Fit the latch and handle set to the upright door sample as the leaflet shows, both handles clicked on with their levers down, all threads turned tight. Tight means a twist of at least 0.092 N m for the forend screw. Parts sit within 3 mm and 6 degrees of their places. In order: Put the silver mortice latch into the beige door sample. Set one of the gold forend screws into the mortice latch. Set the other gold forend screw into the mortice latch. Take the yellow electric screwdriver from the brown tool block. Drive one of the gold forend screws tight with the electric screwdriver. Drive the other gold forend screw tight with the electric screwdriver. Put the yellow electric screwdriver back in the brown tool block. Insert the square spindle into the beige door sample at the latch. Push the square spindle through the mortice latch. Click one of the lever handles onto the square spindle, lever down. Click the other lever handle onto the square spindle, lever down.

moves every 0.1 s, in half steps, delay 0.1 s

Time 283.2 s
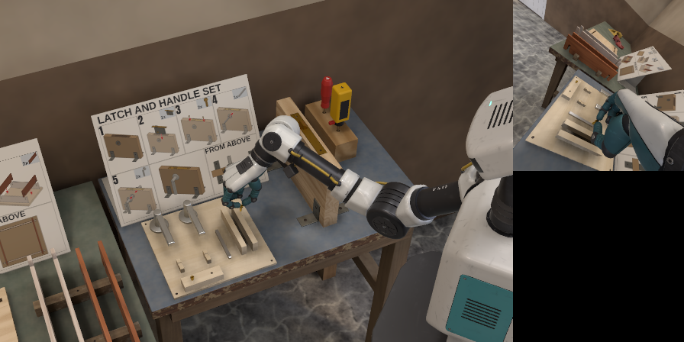C545 R495840564496600496405495468000t517536606i519555608m506543569r490541562l479540556e580807528

R576452552502524500500
R574452552502522500500
R576450552500522500500
R576450550500524502500
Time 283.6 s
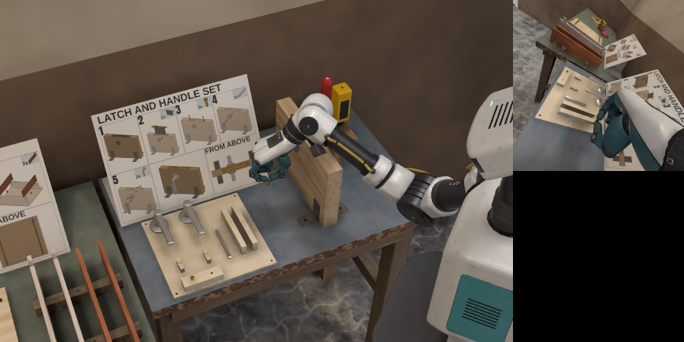C545 R512830576495600498401495485000t517536606i519555608m506543569r490541562l479540556e599807539

R576452550502524502500
R576450552502524500500
R570454547500522500500
R561462539500518500500
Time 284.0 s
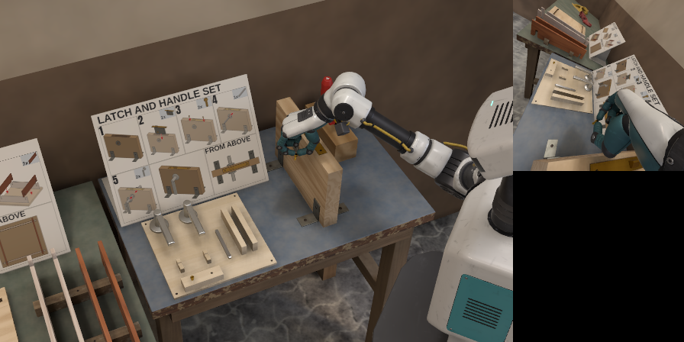C545 R528820588494600500400494503000t517536606i519555608m506543569r490541562l479540556e621798551

R542480527500514500500
R525496514500508500500
R510502505
hold
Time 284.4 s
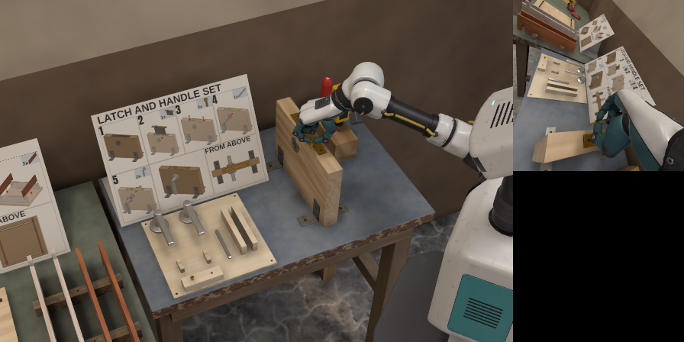C545 R535818592494600501401494510000t517536606i519555608m506543569r490541562l479540556e631790556

hold
hold
hold
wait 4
R512502503
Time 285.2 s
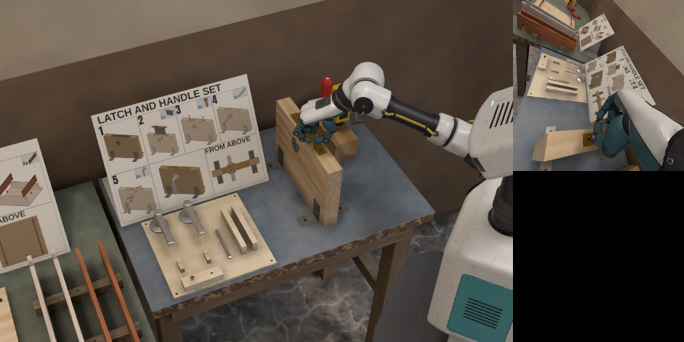C545 R534818592494600501401494509000t517536606i519555608m506543569r490541562l479540556e631790556

R523508506
R529510508
R525510506
R514510503
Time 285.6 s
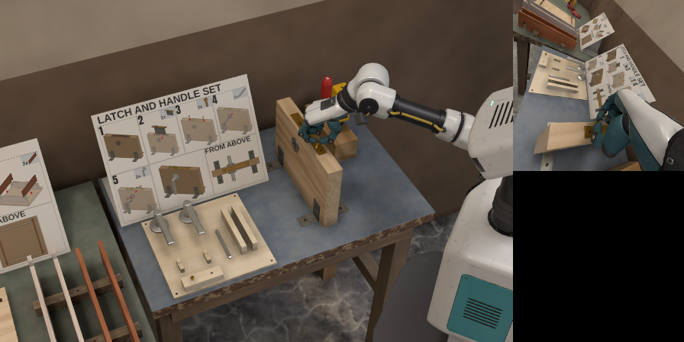C545 R539821594494600501401494509000t517536606i519555608m506543569r490541562l479540556e638784558

R504510500
hold
hold
hold
